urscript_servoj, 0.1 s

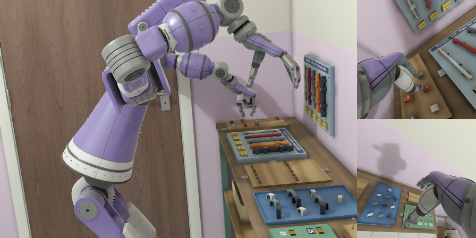R joints 41 112 9 110 97 -76 39, 422 -414 359, 0 0 -100, 96 -29 0, 96, tips 15 -12 123, 21 106 124, 4 106 125, -13 107 122. L joints 94 88 -84 97 79 -39 13, 485 471 58, 0 0 -100, -100 1 0, 11, tips 15 -29 125, 16 -65 125, 7 -44 75, -10 -40 66. Torso joints 442. Base. Camera 154 -1756 626, 1 97 -25, 100 -3 -8
servoj([0.7133, 1.9513, 0.1588, 1.9192, 1.6845, -1.3342, 0.6872]) # right
rq_move(0) # right
set_thumb([0.015, -0.012, 0.123]) # right
set_index([0.021, 0.106, 0.124]) # right
set_middle([0.004, 0.106, 0.125]) # right
set_ring([-0.013, 0.107, 0.122]) # right
servoj([1.6394, 1.5295, -1.4657, 1.6849, 1.3857, -0.6836, 0.2353]) # left
rq_move(227) # left
set_thumb([0.015, -0.029, 0.125]) # left
set_index([0.016, -0.065, 0.125]) # left
set_middle([0.007, -0.044, 0.075]) # left
set_ring([-0.010, -0.040, 0.066]) # left
set_torso([0.442])
set_base([0.000, 0.000, 0.0000])

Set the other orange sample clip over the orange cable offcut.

servoj([0.7113, 1.9525, 0.1596, 1.9189, 1.6845, -1.3334, 0.6873]) # right
servoj([1.6029, 1.5470, -1.4629, 1.5487, 1.5751, -0.6363, -0.0092]) # left
set_thumb([0.015, -0.028, 0.124]) # left
set_index([0.015, -0.065, 0.125]) # left
set_base([0.000, 0.000, 0.0001])
